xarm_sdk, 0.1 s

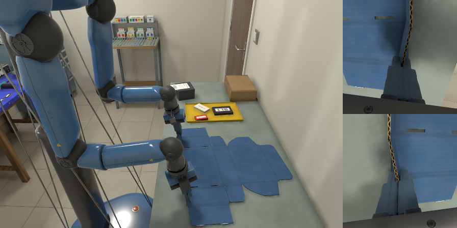R 430 -196 57, 22 3 -97, 91 36 22, 5. L 381 160 57, 21 3 -98, -97 10 -21, 2. Base. Camera 440 -715 745, -9 83 -55, 100 8 -3
right.set_servo_cartesian([430.0, -195.9, 56.7, 167.4, 3.1, 111.1])
right.set_gripper_position(48)
left.set_servo_cartesian([381.2, 160.2, 57.3, -167.8, 2.6, -95.1])
left.set_gripper_position(17)
base.move(0.0, 0.0, 0.0)

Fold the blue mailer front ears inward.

right.set_servo_cartesian([446.7, -187.7, 59.3, 170.9, 4.7, 125.8])
right.set_gripper_position(0)
left.set_servo_cartesian([399.9, 155.8, 59.6, -171.0, 4.4, -109.8])
left.set_gripper_position(0)
base.move(-0.1, 0.0, 0.0)
